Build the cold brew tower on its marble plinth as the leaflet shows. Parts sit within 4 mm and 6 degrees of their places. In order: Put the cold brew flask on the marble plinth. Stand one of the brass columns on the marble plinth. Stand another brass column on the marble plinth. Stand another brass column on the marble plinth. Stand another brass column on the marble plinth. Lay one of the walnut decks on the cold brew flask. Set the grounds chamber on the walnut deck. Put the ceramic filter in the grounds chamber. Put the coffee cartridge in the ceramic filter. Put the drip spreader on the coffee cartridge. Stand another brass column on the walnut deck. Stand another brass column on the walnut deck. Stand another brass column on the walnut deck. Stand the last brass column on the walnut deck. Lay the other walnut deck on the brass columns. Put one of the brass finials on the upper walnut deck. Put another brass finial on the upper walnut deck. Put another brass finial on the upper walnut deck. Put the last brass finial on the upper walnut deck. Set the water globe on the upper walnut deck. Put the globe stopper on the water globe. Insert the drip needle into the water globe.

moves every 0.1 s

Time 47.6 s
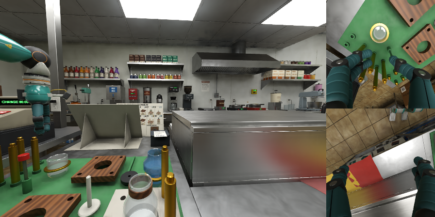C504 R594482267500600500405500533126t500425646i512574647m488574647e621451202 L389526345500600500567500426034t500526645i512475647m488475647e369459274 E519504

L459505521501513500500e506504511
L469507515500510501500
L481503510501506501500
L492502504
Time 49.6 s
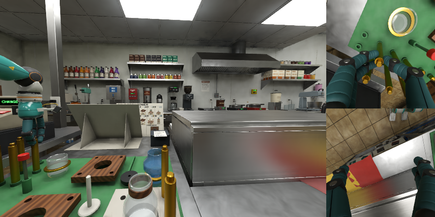C504 R594482267500600500405500533126t500425646i512574647m488574647e622450203 L375539352500600500555500417006t500512644i512489646m488488645e371463279 E519504

Lm500519492
Lt500478488m500519491
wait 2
L500493500
L500484500
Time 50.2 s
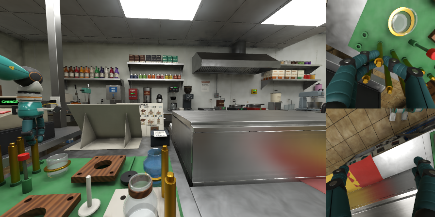C504 R594482267500600500405500533126t500425646i512574647m488574647e622450203 L375538352500600500555500417005t500511644i512490646m488489645e371463279 E519504

L501473499
L505466498
L518466494500498500500
L532471488499495500500
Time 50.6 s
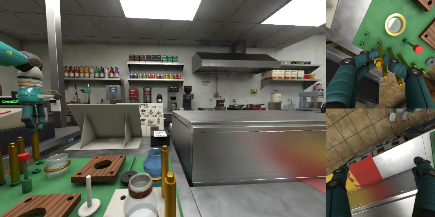C504 R594482267500600500405500533126t500425646i512574647m488574647e622450203 L378525351500600501557501418005t500511644i512490646m488489645e371459276 E519504

L543478484499493500500
L548484482500492500500
L550488481500492500500
L550491481500493500500
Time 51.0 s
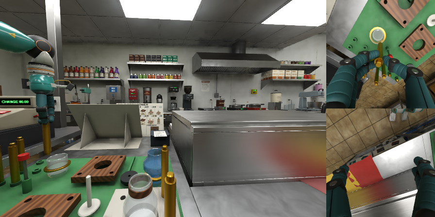C504 R594482267500600500405500533126t500425646i512574647m488574647e622450203 L398517343499600501565501424005t500511644i512490646m488489645e370457274 E519504

L551494481500492499500e505494506
L551496481499492499500e507494509
L551497481499492500500e510496512
L552501480499492500500e512500516
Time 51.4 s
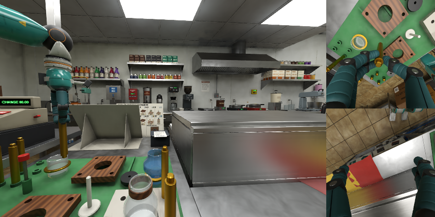C504 R594482267500600500406500533126t500425646i512574647m488574647e622451203 L421516335499600500574501432005t500511644i512490646m488489645e373455278 E519504

L552499481500492499500e514497516
L551501481500492500500
L550503481500492500500
L550507481500492500500
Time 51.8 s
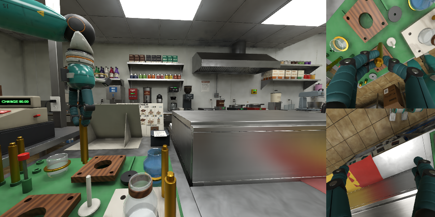C504 R594481267500600500405500533126t500425646i512574647m488574647e622450203 L444516326499600501581502442005t500511644i512490646m488489645e381454286 E519504

L550509481500492500500
L549512482499492500500
L545516483500493499500e532501522
L539519485500494499500
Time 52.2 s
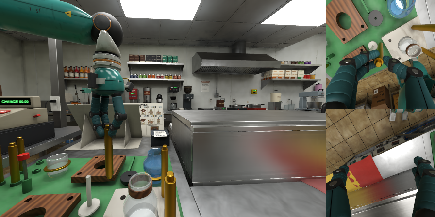C504 R594481267500600500405500533126t500425646i512574647m488574647e622450203 L465521318498600501587502451005t500511644i512490646m488489645e395455297 E519504

L526517490500496500500
L513514495500498500500
L504508498500499499500
hold
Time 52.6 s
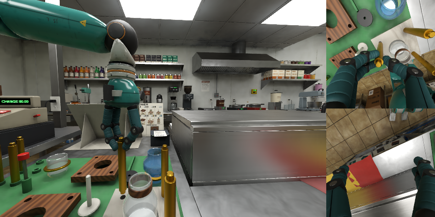C504 R594481267500600500405500533126t500425646i512574647m488574647e622450203 L472527315498600501589502455005t500511644i512490646m488489645e401457301 E519504

L500500501
hold
L500500500
L499502500
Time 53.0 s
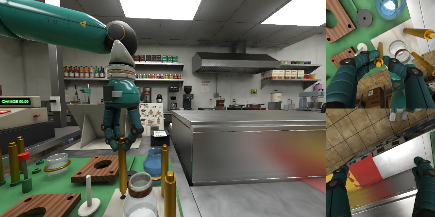C504 R594481267500600500405500533126t500425646i512574647m488574647e622450203 L472527316499600501589501455005t500511644i512490646m488489645e401457301 E519504

L499504501
L499505501
L500505501
L500506500
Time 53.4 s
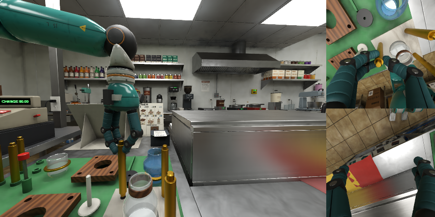C504 R594481267500600500405500533126t500425646i512574647m488574647e622450203 L472529316499600501589501455005t500511644i512490646m488489645e401458301 E519504

L500506500
L500506500
L500505500
L500505500
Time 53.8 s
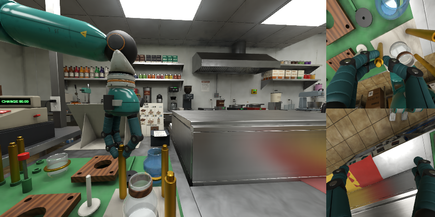C504 R594481267500600500405500533126t500425646i512574647m488574647e622450203 L472532316499600501589501455005t500511644i512490646m488489645e401459302 E519504

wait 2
Lt500482491i500515493m500516493
Lt500493497i500506498m500506498
Lt500501500i500499500m500499500
Lt500502500i500498500m500498500
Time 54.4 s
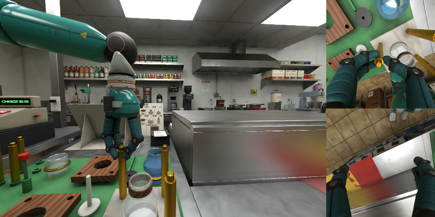C504 R594481267500600500405500533126t500425646i512574647m488574647e622450203 L472532316499600501589501455008t500513644i512489646m488487646e401459302 E519504

Lt500503500i500497500m500497500
Lt500503500i500496500m500496500
L500501500t500509500i500490500m500491500
Lt500509501
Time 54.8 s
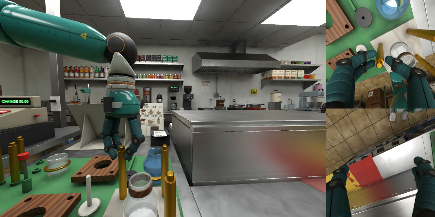C504 R594481267500600500405500533126t500425646i512574647m488574647e622450203 L472533316499600501589501455021t500520644i512482646m488481646e401459302 E519504

L500500500t500506501i500493501m500494501
Lm500498501
L500499500
L500493500
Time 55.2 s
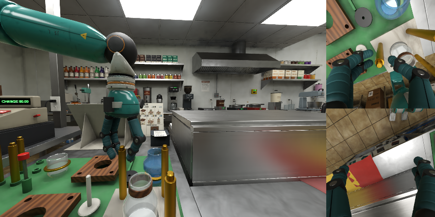C504 R594481267500600500405500533126t500425646i512574647m488574647e622450203 L472532316499600501589501455029t500524645i512477647m488477647e401459302 E519504

L500486500t500502500i500498500m500498500
L499475500
L498465500
L488467503500498500500
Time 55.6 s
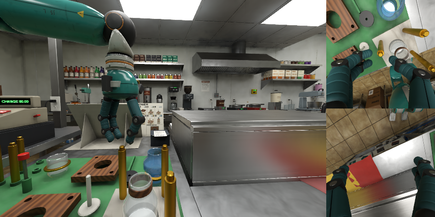C504 R594481267500600500405500533126t500425646i512574647m488574647e622450203 L471520316499600501590501455033t500525645i512476647m488475647e400455300 E519504

L476476508500496500500e481489485
L463486513499495500500t500501500e473494481
L453493516499494500500e468498477
L448499517499493500500
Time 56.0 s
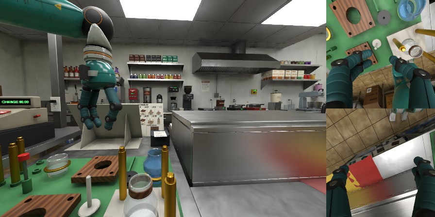C504 R594482267500600500405500533126t500425646i512574647m488574647e622451203 L454515322499600500593501463034t500526645i512475647m488475647e389453292 E519504

L448499518500493500500
L448502517500493500500
L449503517501493500500
L449504518501493501500
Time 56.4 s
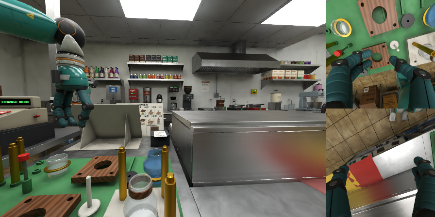C504 R594482267500600500405500533126t500425646i512574647m488574647e622451202 L431516330500600500596500474034t500526645i512475647m488475647e376455281 E519504

L449504518500493501500
L449505517500493500500
L449505517500493500500
L448506517500493500500
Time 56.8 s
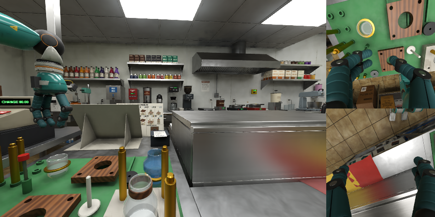C504 R594482267500600500405500533126t500425646i512574647m488574647e622451202 L408518337500600500599500484034t500526645i512475647m488475647e370456274 E519504

L449506517500493500500
L449506518501492500500
L449507518501492500500
L449508517500493501500
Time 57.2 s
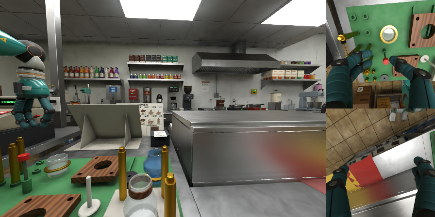C504 R594482267500600500405500533126t500425646i512574647m488574647e622451202 L385521345501600500600499496034t500526645i512475647m488475647e368458272 E519504

L450509517500493501500e505503508
L452511516501494500500e505503510
L458511515501495500500
L470512510500496501500
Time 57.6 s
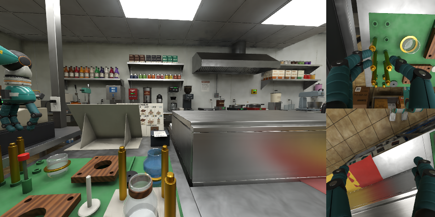C504 R594482267500600500405500533126t500425646i512574647m488574647e622450203 L366526351501600499600499504034t500526645i512475647m488475647e371460277 E519504

L484511506500497501500
L493507503
hold
L500500500
hold
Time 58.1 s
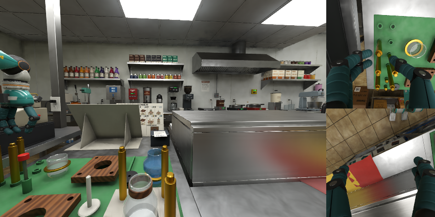C504 R594482267500600500405500533126t500425646i512574647m488574647e622450203 L363528352500600499600500506034t500526645i512475647m488475647e372461279 E519504

L500501500
L500504499
L500509498
L500516499
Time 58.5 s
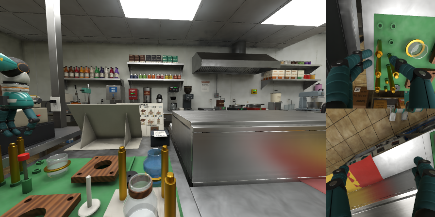C504 R594482267500600500405500533126t500425646i512574647m488574647e622450203 L363531352500600500600500506034t500526645i512475647m488475647e371462279 E519504

L500522500t500497500i500504500m500504500
L500520500t500489500i500512500m500512500
L500513500t500489500i500512500m500512500
L501507500t500496500i500502499m500502499
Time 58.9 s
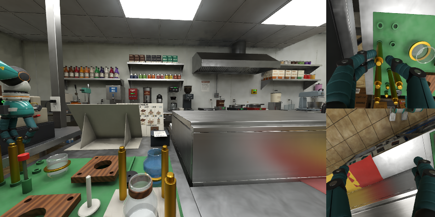C504 R594482267500600500405500533126t500425646i512574647m488574647e622450203 L363538352500600500600500506015t500517645i512485647m488485647e372464279 E519504

Lt500491497i500508497m500508497
Lt500498500i500501500m500501500
Lt500492497i500508498m500508498
Lt500485493i500513495m500513495
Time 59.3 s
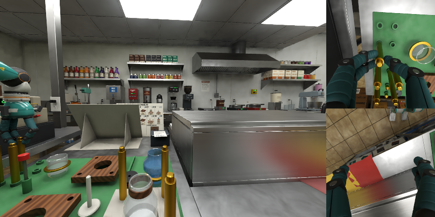C504 R594482267500600500405500533126t500425646i512574647m488574647e622450203 L363539352500600500600500506009t500514644i512488646m488487646e372464280 E519504

Lt500476487i500520491m500520491
Li500518492
Li500518492
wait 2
L500493500
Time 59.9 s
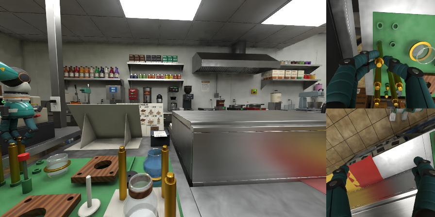C504 R594482267500600500405500533126t500425646i512574647m488574647e622450203 L363539352500600500600500506006t500512644i512489645m488489645e372464280 E519504

L501486500
L505478501
L511472502
L525471502500499500500
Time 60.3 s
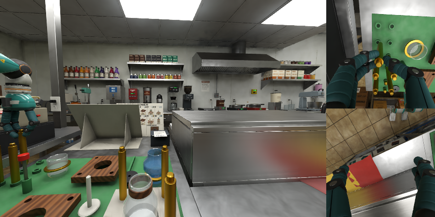C504 R594482267500600500405500533126t500425646i512574647m488574647e622450203 L365530352500600500600500506006t500512643i512489645m488489645e372462279 E519504

L539474502500498500500
L547479499500497500500
L549483496500497500500
L549485492500497500500
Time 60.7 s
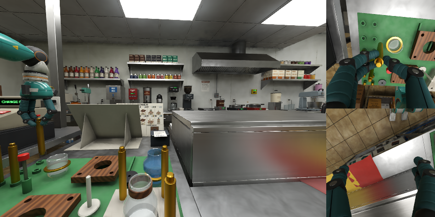C504 R594482267500600500405500533126t500425646i512574647m488574647e622450203 L384520352500600500599500510006t500512643i512489645m488489645e372458278 E519504

L549487489499497500500e503492500
L549488487499497499500e505491503
L549489485499497499500
L548492482500497500500
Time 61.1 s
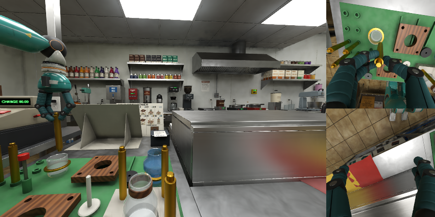C504 R594482267500600500405500533126t500425646i512574647m488574647e622450203 L406515346500600500599500515006t500512643i512489645m488489645e374455279 E519504

L547493480500497500500
L547493478499497499500
L547495477499497499500
L545496475500497500500
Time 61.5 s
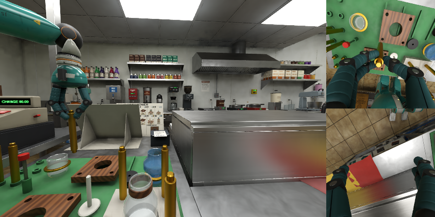C504 R594481267500600500405500533126t500425646i512574647m488574647e622450203 L427512337500600500598500519006t500512643i512489645m488489645e377454282 E519504

L544498473500497500500
L543499471499497499500e513493510
L542501470499497499500
L541503468500497500500
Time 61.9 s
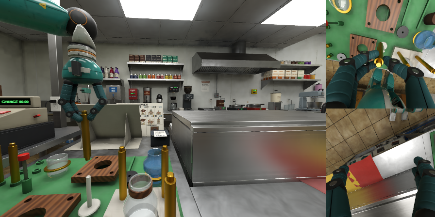C504 R594482267500600500405500533126t500425646i512574647m488574647e622450203 L446512325500600500597500524006t500512643i512489645m488489645e382452286 E519504

L539506467499497500500
L537507465499497500500
L534509464500497500500
L532513462500497499500t500479489i500518491
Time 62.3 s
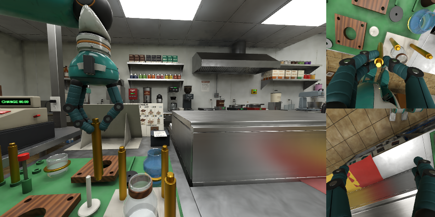C504 R594482267500600500405500533126t500425646i512574647m488574647e622450203 L462515309499600500596501528006t500512643i512489645m488489645e390451293 E519504

L529517461499497499500e524498514
L523520464499498500500e523498513
L518521469500498500500
L511518478
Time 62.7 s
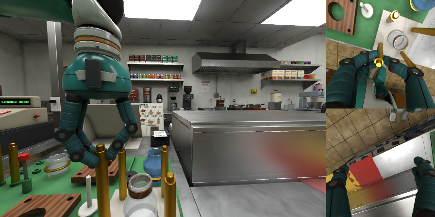C504 R594482267500600500405500533126t500425646i512574647m488574647e621450203 L473524294499600500595501531006t500512643i512489645m488489645e400451299 E519504

L505513488
L501507496
L500502499
hold
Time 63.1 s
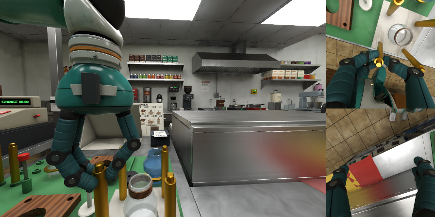C504 R594482267500600500405500533126t500425646i512574647m488574647e622450203 L474527290500600500595500532006t500512643i512489645m488489645e403452300 E519504

hold
L499501500
L498503500
L498504500
L498505500
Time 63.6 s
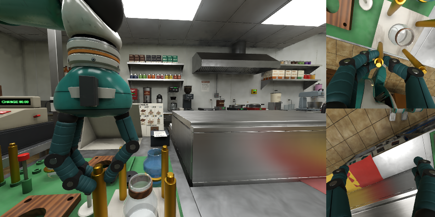C504 R594482267500600500405500533126t500425646i512574647m488574647e622450203 L474529290500600500595500532006t500512643i512489645m488489645e402453300 E519504

L499505499
L500505499
L500505500
L500506501
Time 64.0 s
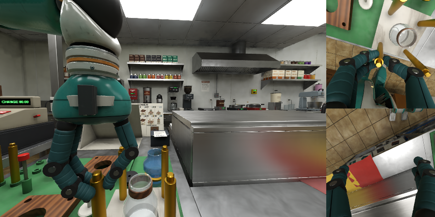C504 R594482267500600500405500533126t500425646i512574647m488574647e622450203 L474531290500600500595500532006t500512643i512489645m488489645e402454301 E519504

L500506500
L500505500
hold
hold
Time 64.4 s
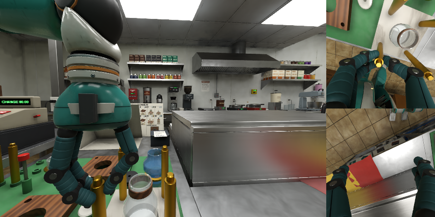C504 R594482267500600500405500533126t500425646i512574647m488574647e622450203 L474533290500600500595500532006t500512643i512489645m488489645e402455301 E519504

Lt500481491
L500501500t500490496i500509497m500509497
Lt500501500i500500501m500500501
Lt500501500i500498500m500498500
Lt500502500i500497500m500497500
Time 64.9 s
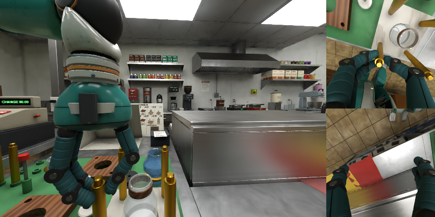C504 R594482267500600500405500533126t500425646i512574647m488574647e622450203 L474533290500600500595500532010t500514644i512488646m488488646e403455301 E519504

Lt500503500i500496500m500496500
Lt500508500i500491500m500491500
Lt500510501i500491500m500491500
Lt500506501
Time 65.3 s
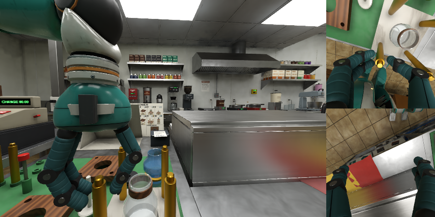C504 R594482267500600500405500533126t500425646i512574647m488574647e622450203 L474533290500600500595500532026t500523645i512479646m488479646e403455301 E519504

Li500497501m500497501
hold
L500499500
L500497500
L500492500
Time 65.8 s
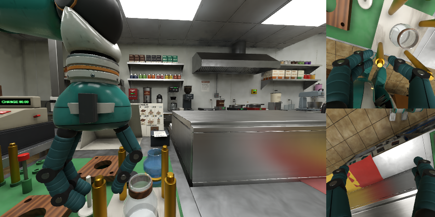C504 R594482267500600500405500533126t500425646i512574647m488574647e622450203 L474532290500600500595500532029t500524645i512477647m488477647e402455301 E519504

L500488500
L499484500
L499480500t500501501i500499500m500499500
L500480500t500510501i500490500m500491500
